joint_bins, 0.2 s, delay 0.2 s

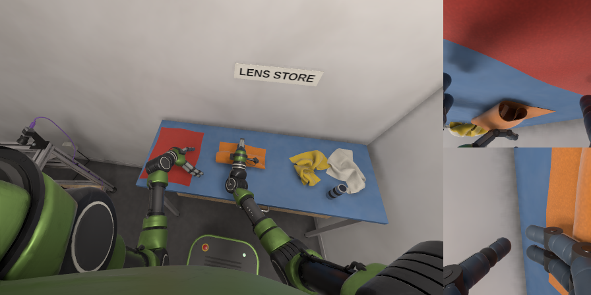R joints -36 2 69 -131 -48 -47, 607 -2 913, 90 1 -43, -43 0 -90, 14, tips 0 -15 146, 12 17 148, -12 16 147. L joints 17 -13 102 33 -44 -169, 493 210 875, 29 -58 -76, 89 45 0, 126, tips 0 75 146, 12 -74 147, -12 -74 147. Torso joints 720. Base. Camera 98 12 1710, 51 9 -86, 17 -99 0

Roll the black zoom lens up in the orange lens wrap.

128 127 130 129 129 127 29 128 128 128 128 126 126 128 127 127 128 128 128 128 128 128 255 128 128 128 128 128 128 128 128 128 128 128 128 128
